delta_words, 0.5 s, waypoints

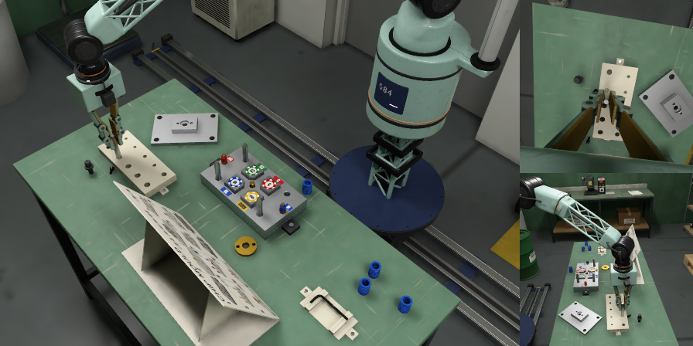R -444 1096 1109, 0 100 0, 74 0 68, 15. Base. Camera 1198, -1 75 66, 100 1 0

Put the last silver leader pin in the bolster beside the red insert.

R right 30 up 90 near 10 tipaway 0 close 15 B500500500
